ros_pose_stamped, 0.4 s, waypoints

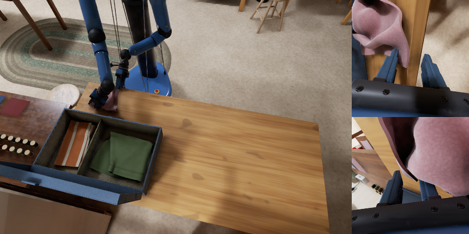R 644 -56 32, 23 -60 -76, 11 79 -60, 32. L 453 38 -2, 76 -6 -64, -64 5 -77, 44. Base. Camera 1198 665 1170, -46 -14 -88, -26 97 -1
right_pose: {position: {x: 0.6443, y: -0.0559, z: 0.0318}, orientation: {x: 0.014, y: 0.939, z: -0.320, w: 0.126}}
right_gripper: {position: 0.0321}
left_pose: {position: {x: 0.4528, y: 0.0383, z: -0.0018}, orientation: {x: -0.616, y: 0.666, z: -0.311, w: 0.285}}
left_gripper: {position: 0.0442}
base: {forward: 0.0000, left: 0.0000, turn_left: 0.000}

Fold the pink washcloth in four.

right_pose: {position: {x: 0.6443, y: -0.0561, z: 0.0319}, orientation: {x: 0.012, y: 0.939, z: -0.321, w: 0.125}}
right_gripper: {position: 0.0141}
left_pose: {position: {x: 0.4527, y: 0.0384, z: -0.0060}, orientation: {x: -0.616, y: 0.665, z: -0.311, w: 0.285}}
base: {forward: 0.0001, left: 0.0000, turn_left: 0.000}
